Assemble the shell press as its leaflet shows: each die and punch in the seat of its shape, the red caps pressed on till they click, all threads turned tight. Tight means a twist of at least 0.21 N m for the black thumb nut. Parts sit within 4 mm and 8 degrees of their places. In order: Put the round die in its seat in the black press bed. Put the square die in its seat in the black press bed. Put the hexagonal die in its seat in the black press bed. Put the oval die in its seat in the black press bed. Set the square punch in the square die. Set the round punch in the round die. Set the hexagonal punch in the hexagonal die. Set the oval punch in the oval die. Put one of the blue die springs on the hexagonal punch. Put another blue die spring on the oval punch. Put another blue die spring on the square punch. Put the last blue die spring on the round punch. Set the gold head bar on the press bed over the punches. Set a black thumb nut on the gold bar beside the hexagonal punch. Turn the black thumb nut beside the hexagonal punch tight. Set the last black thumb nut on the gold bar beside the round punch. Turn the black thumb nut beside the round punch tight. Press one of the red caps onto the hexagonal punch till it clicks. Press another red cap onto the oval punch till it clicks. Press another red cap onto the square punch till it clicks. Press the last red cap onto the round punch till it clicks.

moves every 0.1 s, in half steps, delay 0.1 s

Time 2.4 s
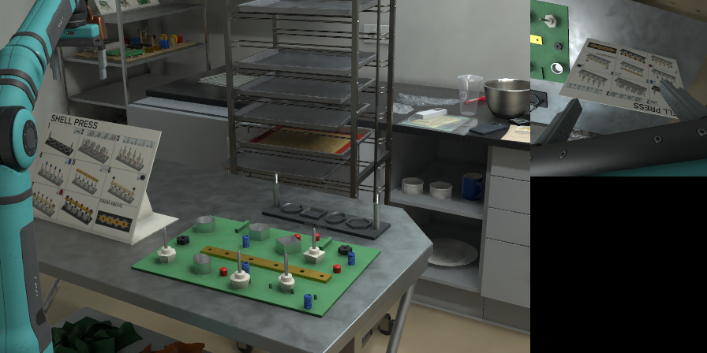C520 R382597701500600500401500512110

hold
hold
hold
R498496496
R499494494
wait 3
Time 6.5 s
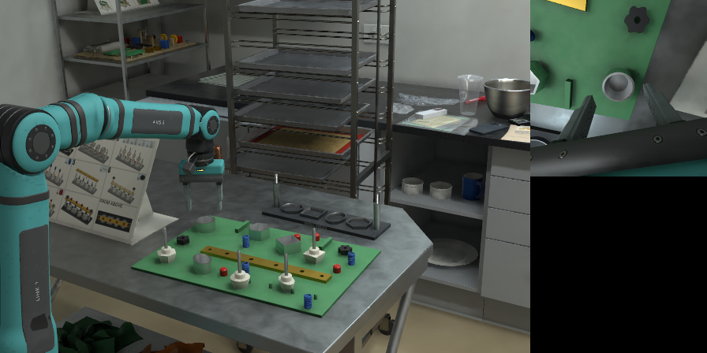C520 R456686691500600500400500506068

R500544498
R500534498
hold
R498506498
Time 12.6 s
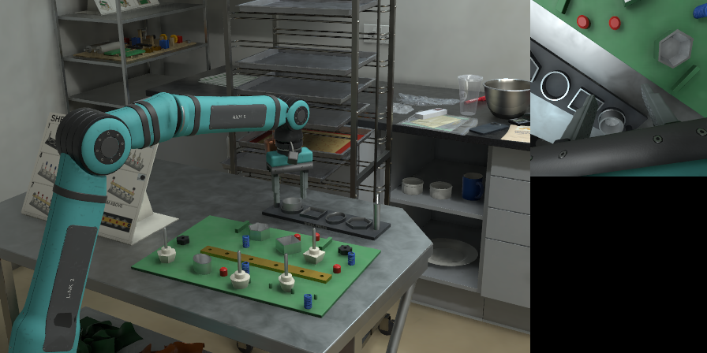C520 R511679689500600500405500469062

R489502360500484500500
R489504362500484500500
R489512378498486500500
R491516407
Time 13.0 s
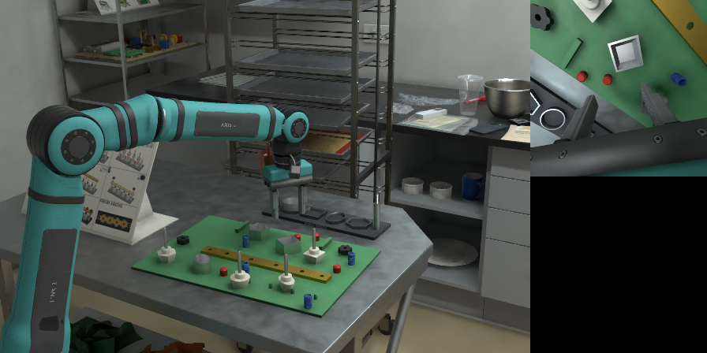C520 R509680665500600501409500459062

R496516441
R497510472
hold
hold
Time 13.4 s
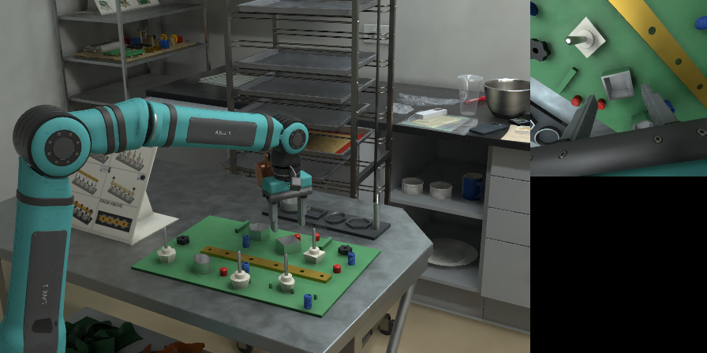C520 R509683655500600500410500457062

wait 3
R498498500
R498498502
hold
hold
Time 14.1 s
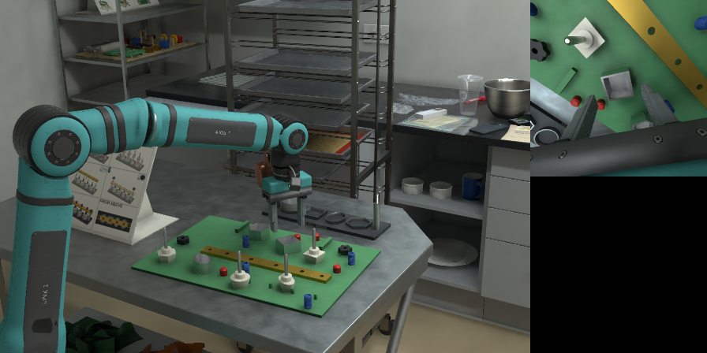C520 R509683656500600500410500457062

hold
R500512500
R500526500
R500542500502498500500
R500548500
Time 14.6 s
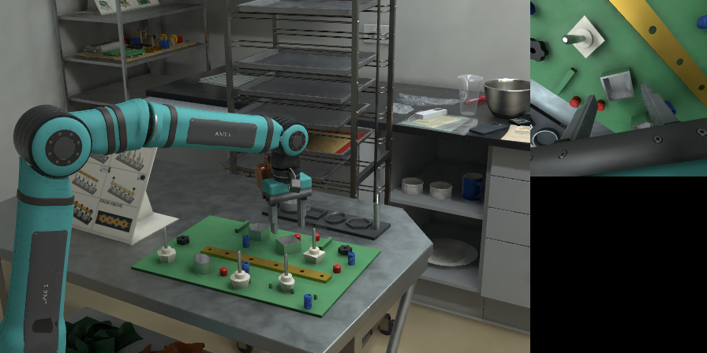C520 R509685656500600500410500457062

R498544500
R498534500
R498518500
hold
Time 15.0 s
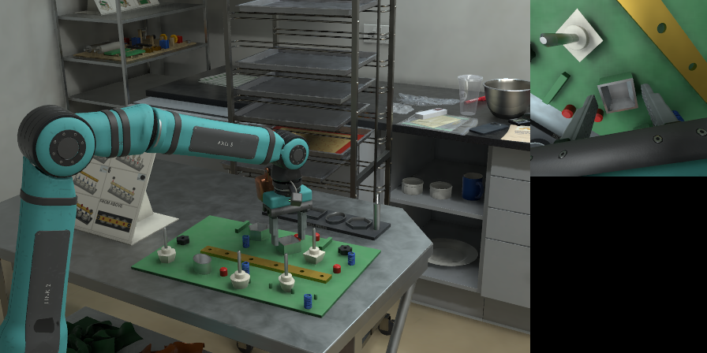C520 R509692656500600500410500456062

hold
R498498498500500500460
R498498498500500500460
R498498498500500500460
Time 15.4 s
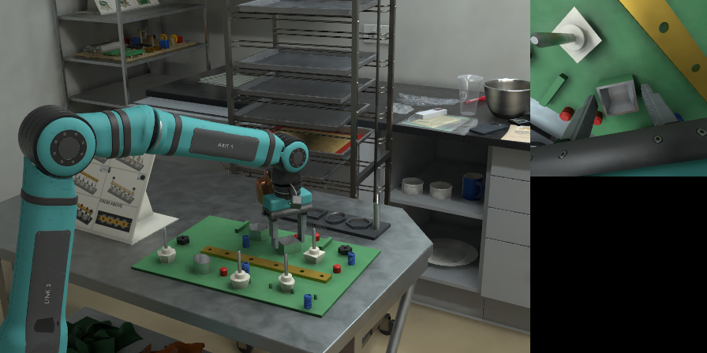C520 R509694656500600501410500456062

R498498500500500500460
R498498500500500500490
R498498500500500500490
R500498500500500500490
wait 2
R498498498
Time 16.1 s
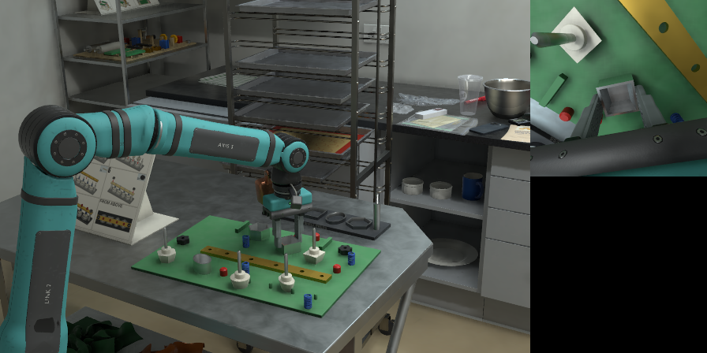C520 R509694656500600500410500456045

hold
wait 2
R498478500500502500500
R500458504500504500500
R506436521500516498500
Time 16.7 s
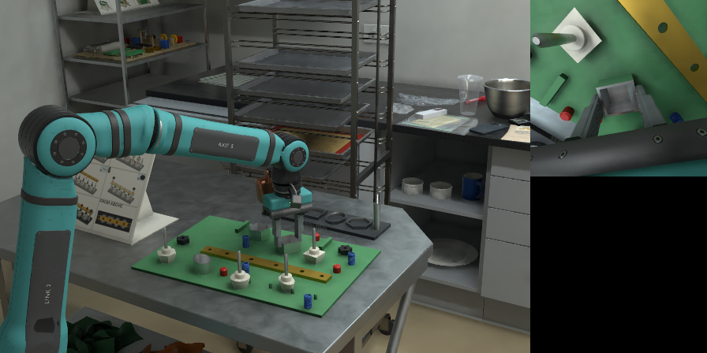C520 R509691656500600500410500457045

R514430540500528500500
R522440560500540500500
R525458571500546500500
R527474577500548500500
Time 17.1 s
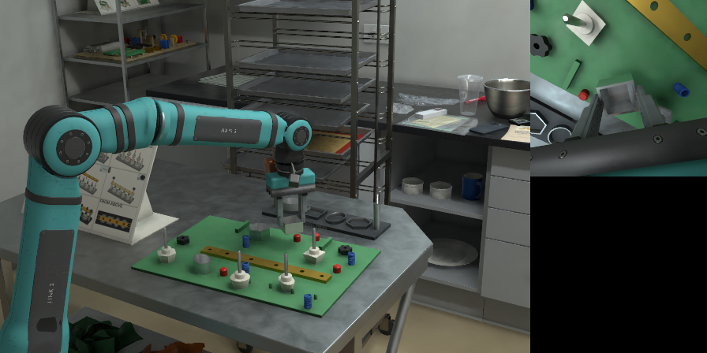C520 R512681665500600500403500477045

R527482579500548500500
R526488581500548500500
R526492581500546498500
R526496581500546498500
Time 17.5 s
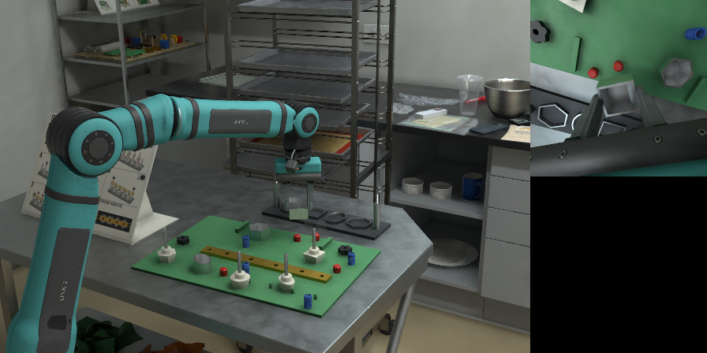C520 R517679677500600500400500502045

R529498579500548500500
R528500581502548500500
R528502581502548500500
R527506579500546500500
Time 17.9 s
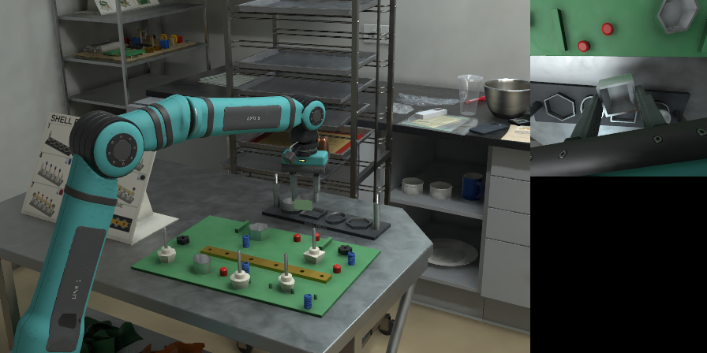C520 R522679693500600500406500534045

R527510577500544500500
R524520567500534500500
R517524550500522498500
R509518529
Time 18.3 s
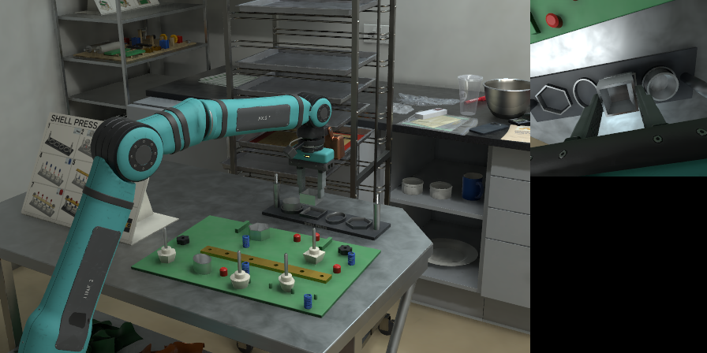C520 R527683706500600499416500554045

hold
R500498502502500500500
hold
hold
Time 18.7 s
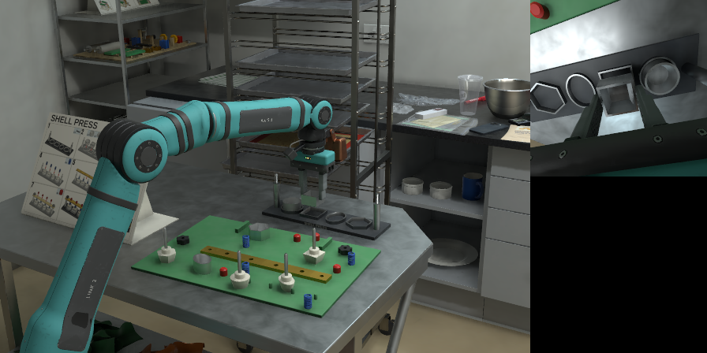C520 R527684707500600500416500555045

R500512498
R502528498
R502536498
R500532498
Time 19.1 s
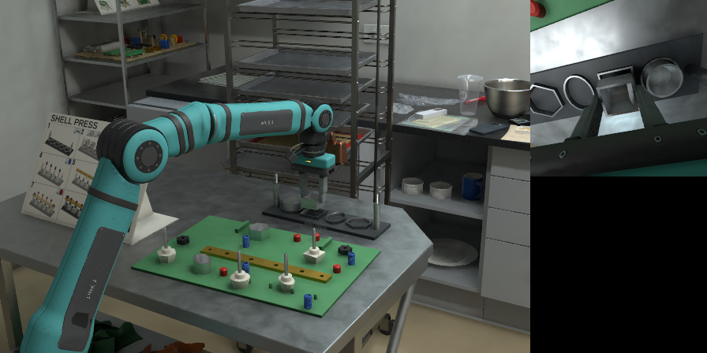C520 R528687707500600500416500555045

R498526498
R498522498
R500514498
hold
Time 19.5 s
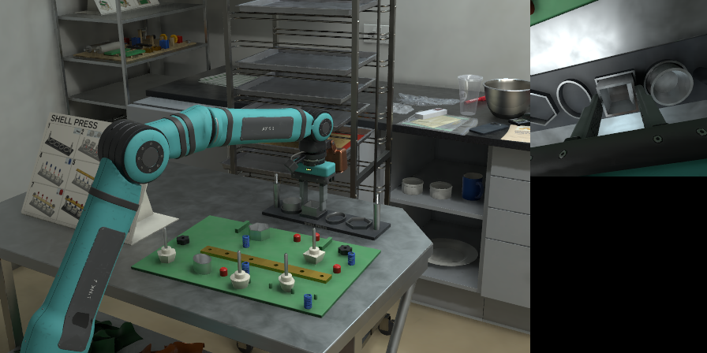C520 R528693707500600500416500555045

hold
R500500498500500500510
R500500498500500500508
hold
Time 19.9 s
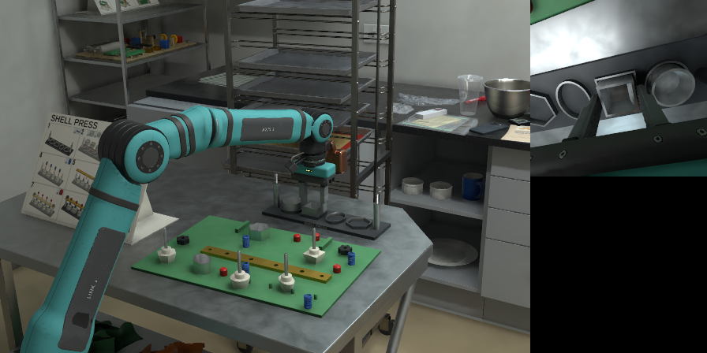C520 R528693707500600500416500555053

R498496498
R498492498
R498480498
R496464496500498500500
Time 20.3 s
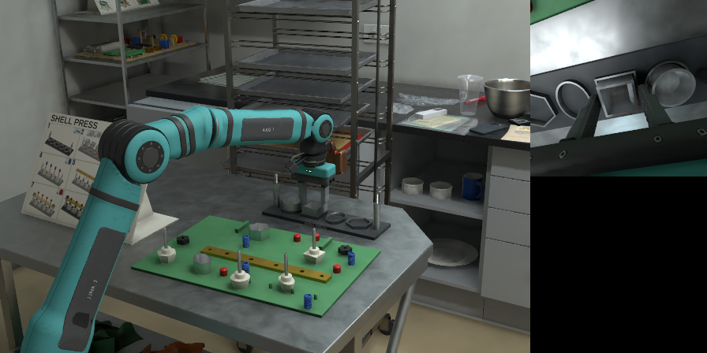C520 R528693707500600500416500555053

R483444486500488500500
R468434473500476500513
R452440457500466500500
R439454448500460500500
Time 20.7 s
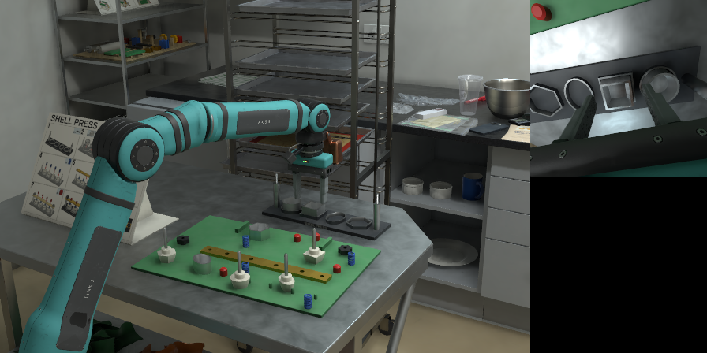C520 R523683704500600500411500545066

R431470441500458500500
R427480439500458500500
R428488437500458500500
R427494439500458500500
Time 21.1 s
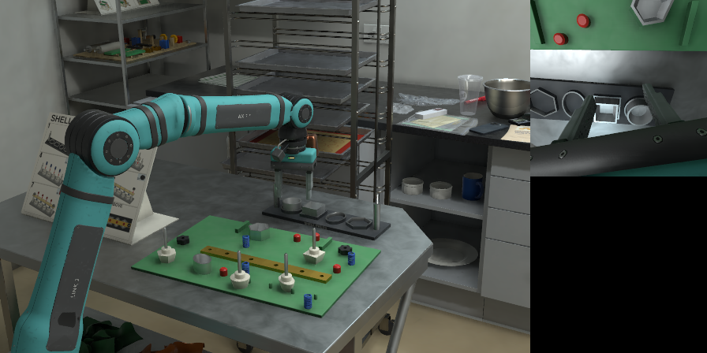C520 R511679694500600500402500521066

R427498439500458500500
R427500439500458502500
R429504439500460502500
R431508441500462500500
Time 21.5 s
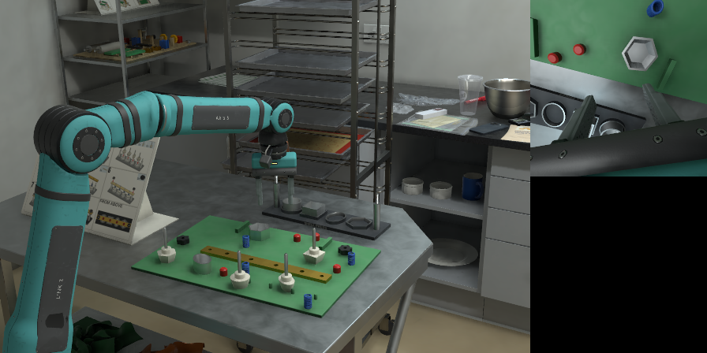C520 R500679685500600500400500498066

R442514450500472500500
R457516462500484500500
R478514478
hold
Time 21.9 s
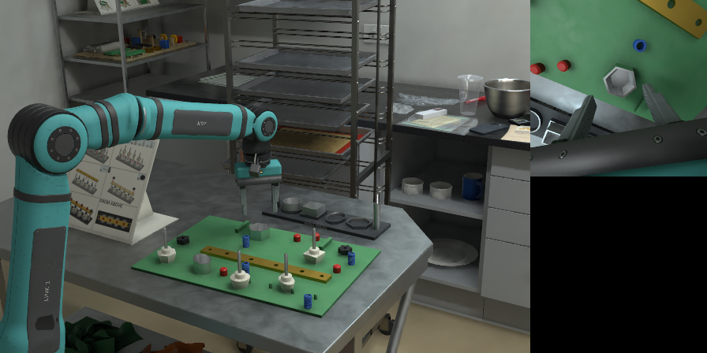C520 R491682677500600500401500483066

hold
hold
R500510500
R500524502500498500500
R500540502
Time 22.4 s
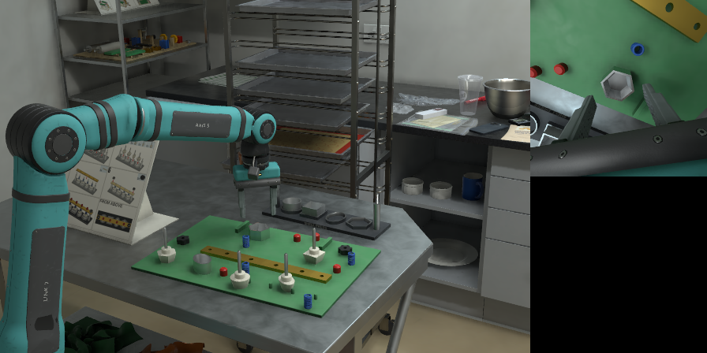C520 R491684677500600500402500483066

R500548500
R498544498
R500534498
R498518498
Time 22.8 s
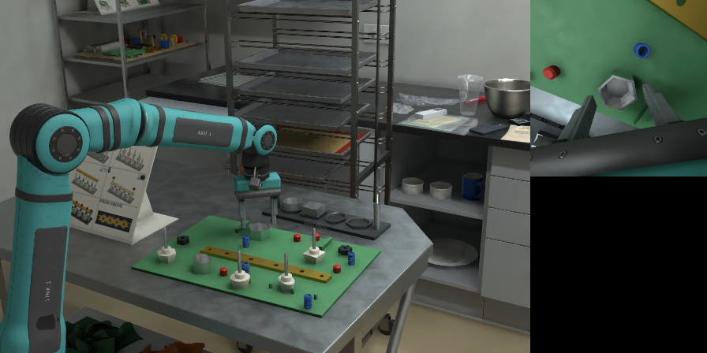C520 R491691677500600500402500482066

hold
hold
R500498498500500500460
R500498498500500500460
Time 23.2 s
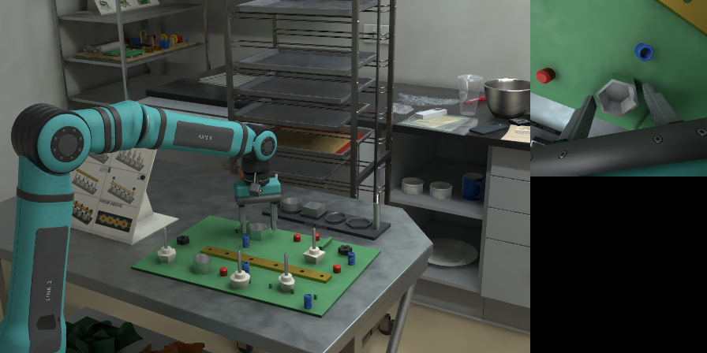C520 R491694677500600500402500482066

R500498498500500500460
R500498498500500500490
R500498498500500500490
R500498498500500500490
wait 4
R500480498
R504460500
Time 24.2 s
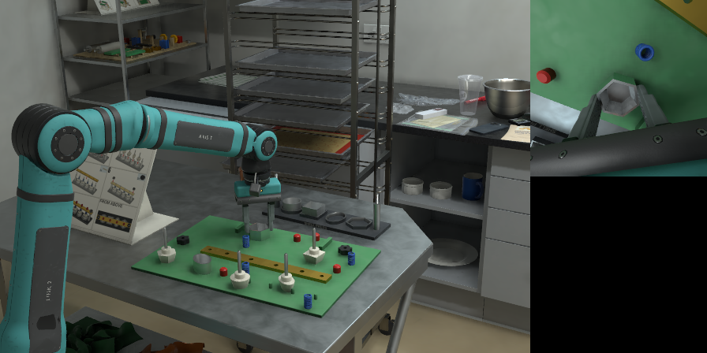C520 R491694677500600500402500482049

R526438504500498500500
R553428509500492500500
R587436514500488500500
R609452518500484500500
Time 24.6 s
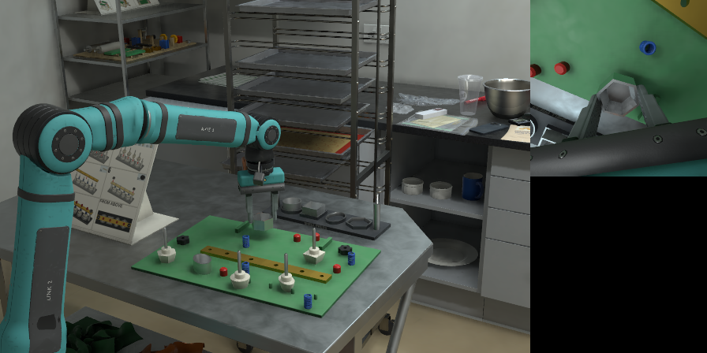C520 R495685678500600500402500480049

R623470520500484500500
R627484520500484500500
R626492522500484498500
R626496522500484498500
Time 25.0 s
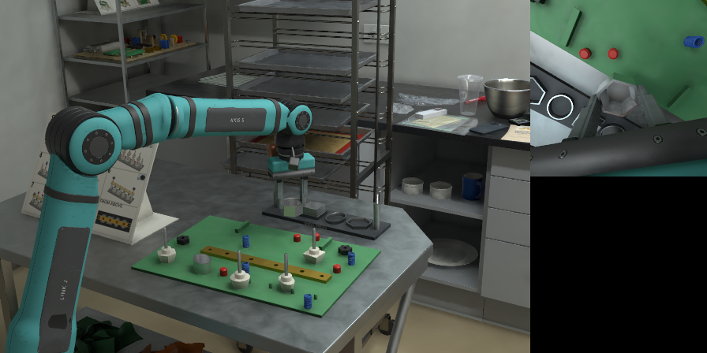C520 R518679682499600500405499470049

R626498522500482498500
R627502520500482500500
R623508520500484500500
R615514519500486498500
